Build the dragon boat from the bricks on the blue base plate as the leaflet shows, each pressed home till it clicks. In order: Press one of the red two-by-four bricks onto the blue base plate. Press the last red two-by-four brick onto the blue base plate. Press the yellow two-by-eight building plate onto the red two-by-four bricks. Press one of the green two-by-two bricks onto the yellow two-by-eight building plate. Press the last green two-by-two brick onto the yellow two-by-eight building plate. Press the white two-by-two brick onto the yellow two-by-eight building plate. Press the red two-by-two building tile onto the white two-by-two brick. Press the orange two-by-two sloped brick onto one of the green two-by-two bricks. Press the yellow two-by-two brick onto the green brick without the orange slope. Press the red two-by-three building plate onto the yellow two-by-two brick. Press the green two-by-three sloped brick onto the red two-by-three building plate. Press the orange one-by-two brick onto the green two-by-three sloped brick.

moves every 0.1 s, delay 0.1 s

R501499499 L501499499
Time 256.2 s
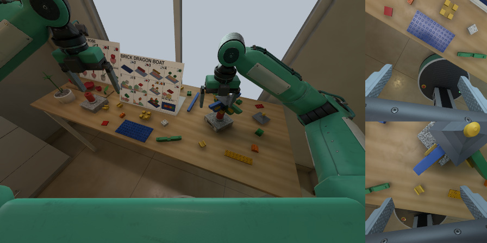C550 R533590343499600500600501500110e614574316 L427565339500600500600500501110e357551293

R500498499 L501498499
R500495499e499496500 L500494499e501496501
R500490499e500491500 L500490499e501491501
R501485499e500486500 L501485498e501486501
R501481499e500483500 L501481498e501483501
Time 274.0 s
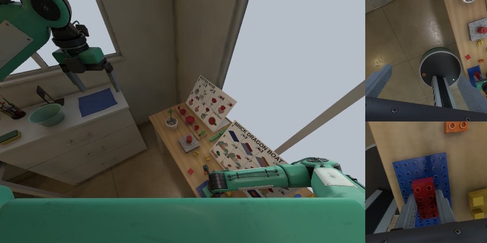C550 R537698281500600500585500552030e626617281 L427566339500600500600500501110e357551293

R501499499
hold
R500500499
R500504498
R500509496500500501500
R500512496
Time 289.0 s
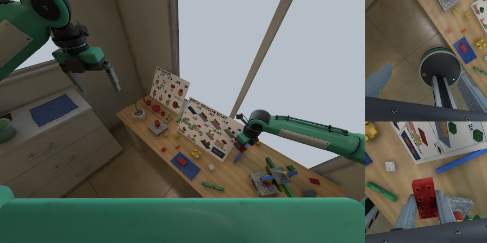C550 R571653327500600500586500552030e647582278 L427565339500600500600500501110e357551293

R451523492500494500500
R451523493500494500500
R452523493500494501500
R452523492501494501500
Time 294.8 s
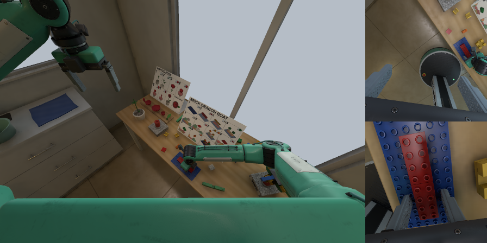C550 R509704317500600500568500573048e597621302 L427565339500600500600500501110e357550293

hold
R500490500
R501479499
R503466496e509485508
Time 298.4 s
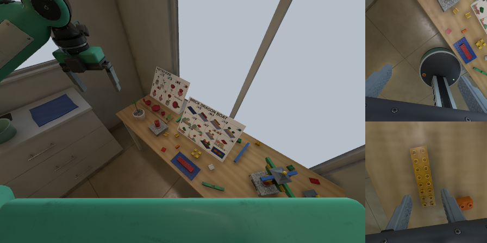C550 R617695234500600500569500573048e661558230 L427565339500600500600500500110e357551294

hold
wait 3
R498500499
hold
hold
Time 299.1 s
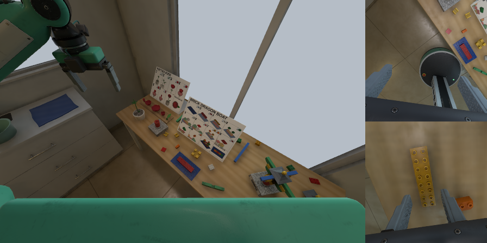C550 R617695234500600500569500573048e661558231 L427565339500600500600500500110e357551294

hold
R496504502
R494510504500501500500
R493518505
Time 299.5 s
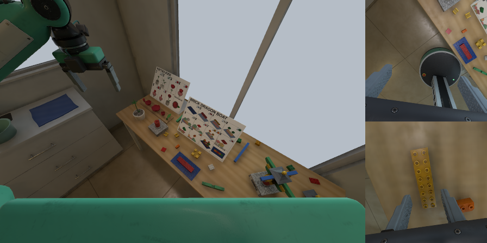C550 R616696235500600500569500573048e662559231 L427565339500600500600500500110e357551294

R494523504
R496521502
R499515500
R500509499
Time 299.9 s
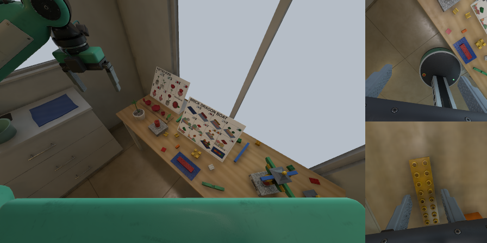C550 R614705236500600500569501572048e661568236 L427565339500600500600500500110e357551294

R500505499
R500502499
hold
R499500499
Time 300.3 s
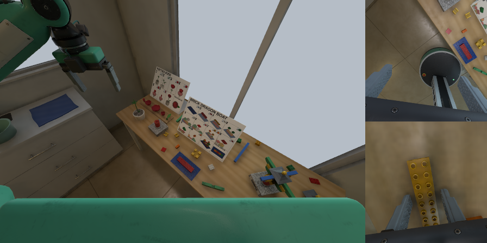C550 R614707237500600500569500572048e660571238 L427565339500600500600500500110e357551294

R499500499500501500460
R499499499500501500460
R500499499500500500462
hold
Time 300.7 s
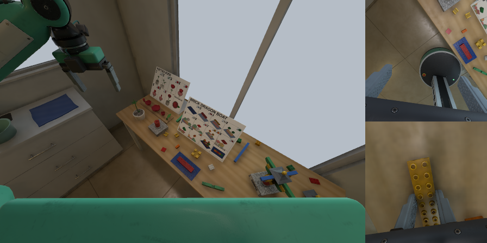C550 R614707236499600500570501572031e660571238 L427565339500600500600500501110e357551294

hold
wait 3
R499490499
R499479499
R498466500
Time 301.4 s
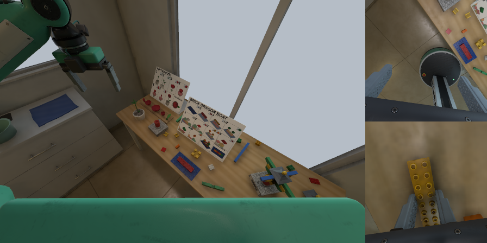C550 R614705236500600500570501572031e661570237 L427565339500600500600500500110e357551294

R495457501
R482458506
R468466513
R456479518
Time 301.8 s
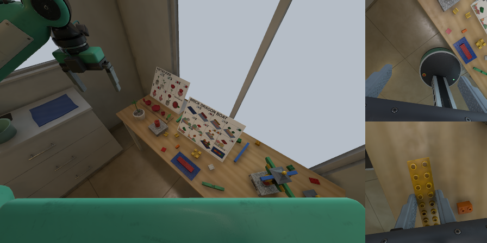C550 R609688239500600500570500572031e662557231 L427565339500600500600500500110e357551294

R451490521500499500500
R449497522e496543533
R449499521e491548539
R450500522
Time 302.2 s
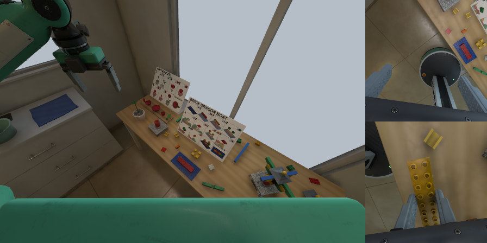C550 R589684248500600500569500572031e661568238 L427566339500600500600500500110e357551294

R450500520
R449500523
R450500525
R452500527
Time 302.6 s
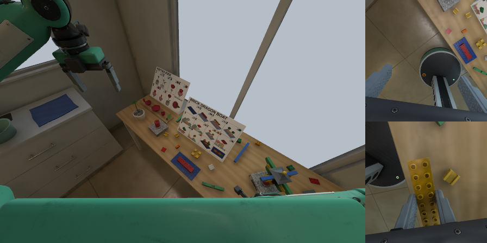C550 R568685258500600500569500572031e654588255 L427565339500600500600500501110e357551294

R453499529500499500500e466535545
R454499531e463530545
R456500533e463525542
R458500534e464520538
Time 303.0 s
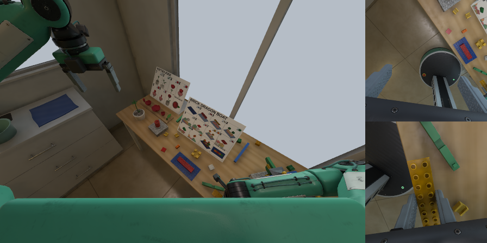C550 R548685270500600499568500573031e640604273 L427566339500600500600500501110e357551294

R460499537e464515535
R462499539e465510533
R464499539
R465499541501499501500
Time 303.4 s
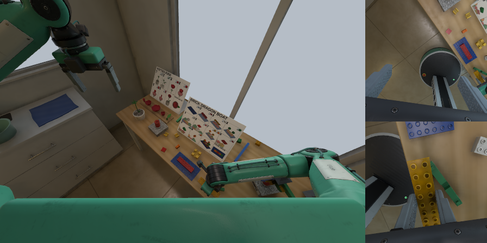C550 R531685287500600499568500573031e625611289 L427566339500600500600500501110e357551293

R466500542
R467500542
R467501542
R466503542e463499524
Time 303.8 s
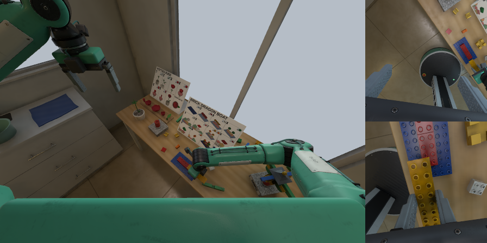C550 R515685307500600500568500574031e607614302 L427566339500600500600500501110e357551293

R468507540
R474517533
R482526522
R491526511
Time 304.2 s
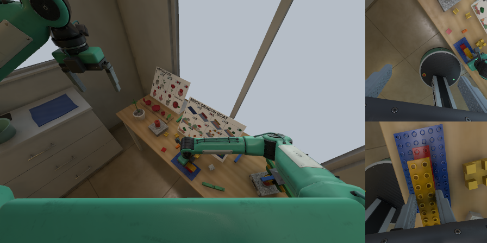C550 R504692321500600500568500574031e594615307 L427566338500600500600500501110e358550293

R498520503
R502511499
R502504498500500500500
hold
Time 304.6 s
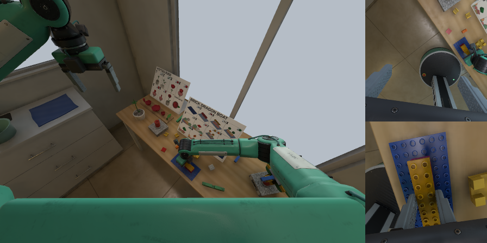C550 R503698323500600500568500574031e592618306 L427565338500600500600500500110e357550293

hold
hold
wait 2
R502499499
hold
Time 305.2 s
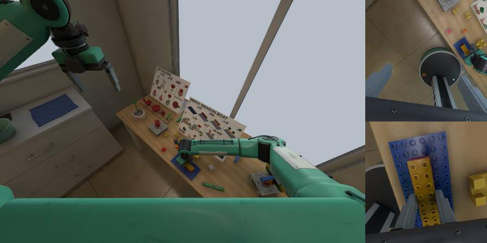C550 R503698322500600500568500574031e592618306 L427566338500600500600500501110e357550293

hold
hold
R501502499
R501504499
R501504499
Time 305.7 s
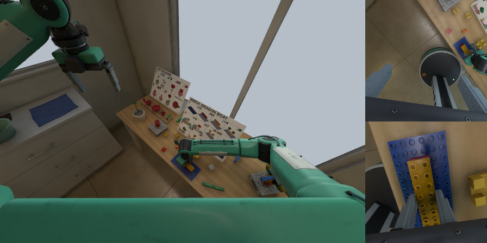C550 R503698322500600500568500574031e592618306 L427566338500600500600500500110e357550293

R501502499
R500502500
R499502500
R501501499
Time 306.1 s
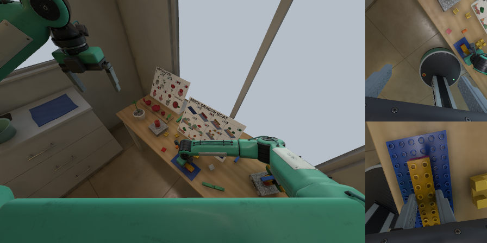C550 R503700323500600500568500574031e592618306 L427565338500600500600500501110e357550293

R503500498
R502502499
R500505500
hold
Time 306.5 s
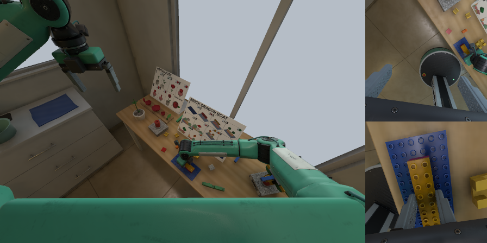C550 R503700323500600500568500574031e592619306 L427565339500600500600500501110e357551293

hold
hold
R501508500
R501512499
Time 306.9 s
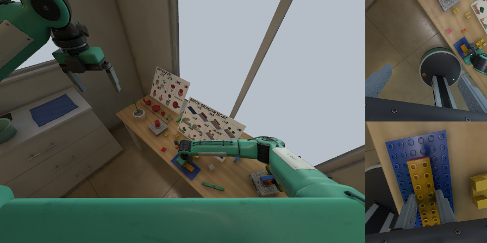C550 R503700323500600500568500574031e591619306 L427566339500600500600500500110e357551294

R501514499
R501517499
R501518499
R501517499
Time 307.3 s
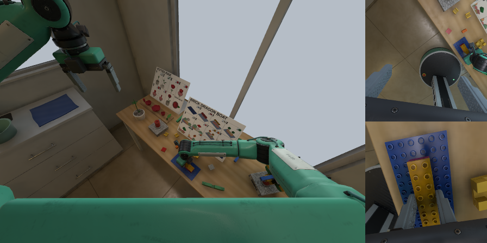C550 R503701324500600500568500574031e591619306 L427566339500600500600500500110e357551294

hold
hold
R501508499
R501502499500500500514
R501500499500500500507
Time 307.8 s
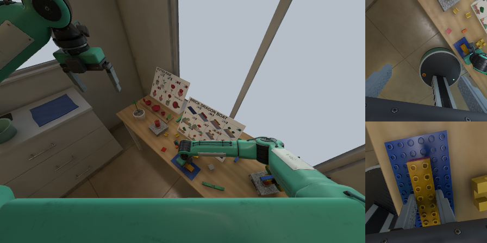C550 R503701323500600500568500574032e591620306 L427566339500600500600500500110e357551294

hold
hold
R501496498
R501491499e501494505
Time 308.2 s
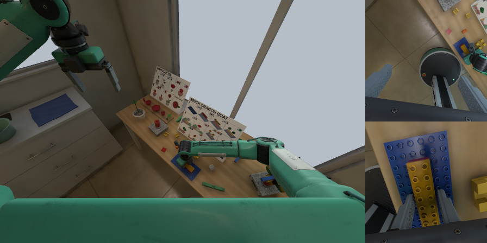C550 R503701322500600500568500574038e591619305 L427565338500600500600500501110e357550293

R501485500
R501487500
R501493499
hold
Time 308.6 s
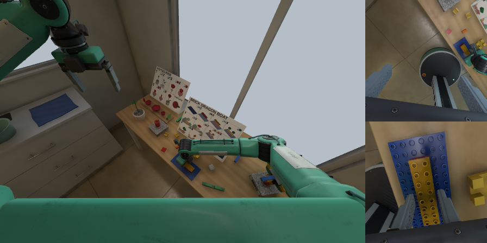C550 R503696322500600500568500574038e592617307 L427565339500600500600500501110e357550293

hold
R500499499500500500470
hold
hold
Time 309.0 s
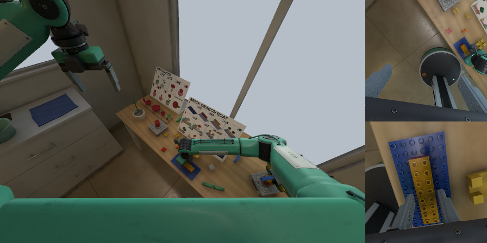C550 R503696323500600500568500574037e592617307 L427565338500600500600500500110e357550293

R501500499
hold
hold
R501502499
R501505499
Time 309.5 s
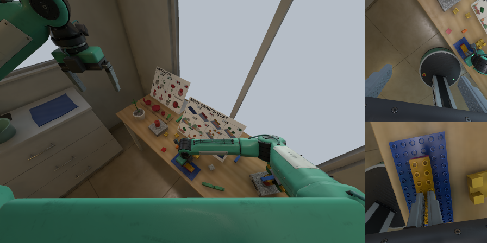C550 R503696322500600500568500574006e592617307 L427565338500600500600500501110e357550293

R501507499
R501507499
R501510499
R501513499
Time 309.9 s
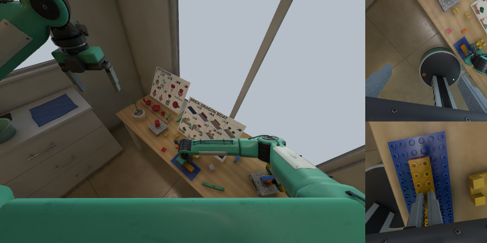C550 R503698323500600501568500574006e592618307 L427565339500600500600500500110e357551294

R501515499
R501517499
R501519499
R501520499
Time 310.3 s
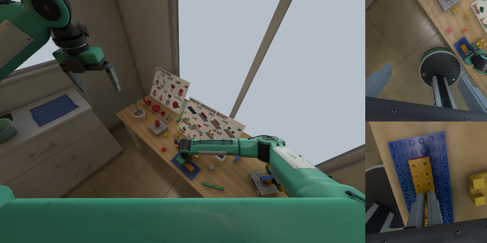C550 R503698324500600501568499574006e591618308 L427565339500600500600500500110e357551295

hold
hold
R501507499
R501498499
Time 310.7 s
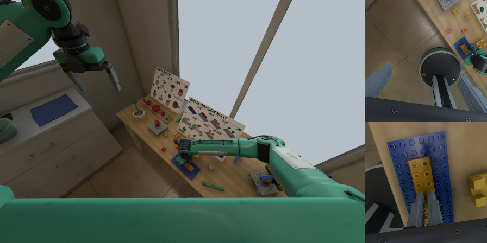C550 R503698324500600500568500574006e591618307 L427565339500600500600500500110e357551295

R501496499
hold
hold
hold
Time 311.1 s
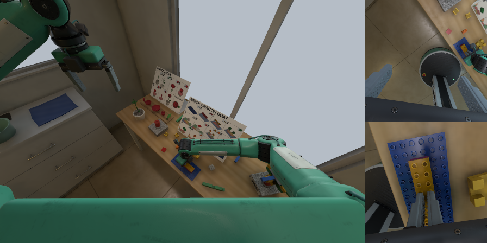C550 R503697322500600500568500574006e592618306 L427565338500600500600500501110e357550293

R501489499500499500540
R502479501500497500540
R510467505500492501529e513479510
R520460508500486500500e522471511
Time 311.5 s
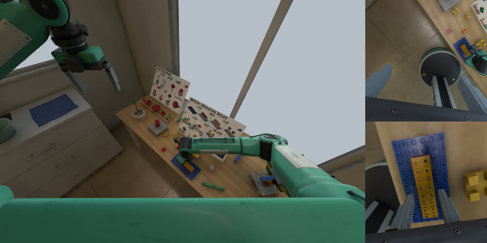C550 R503691323500600500565500576046e593616307 L427565339500600500600500501110e358550293

R531460513500483500500e530467508
R540463516499482500500
R543466518499482500500
R544467519500481500500
